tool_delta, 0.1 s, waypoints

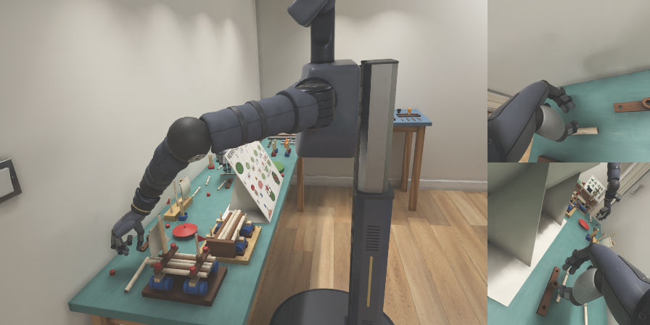R -111 544 1462, -3 98 -18, -17 -18 -97, 28, tips 15 25 125, 24 68 125, 7 68 125, -10 40 66, -21 39 60. L -380 554 854, 6 100 1, 97 -6 24, 21, tips 15 -30 124, 24 -66 125, 6 -66 125, -10 -40 66, -21 -39 59. Base. Camera 620, -2 33 94, 100 7 0

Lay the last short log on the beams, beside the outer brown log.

R501501499t500500500i500500500r500500500l500500500 L502515500490498521496t500496499i500500500m500501500r500500498l500499499 B500500500
